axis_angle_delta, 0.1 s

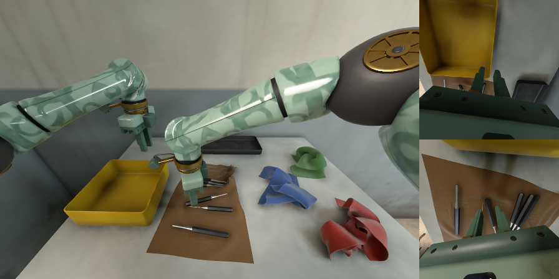R 495 51 880, 0 -1 -100, 96 27 0, 28. L 616 213 980, -1 1 -100, 99 -17 -1, 21. Base. Head 0 32. Camera 226 0 1243, 85 0 -52, 0 -100 0

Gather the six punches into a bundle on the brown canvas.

right position: 0.1 -0.2 0.0
left position: 0.0 0.0 0.0
head: -0.1 0.0
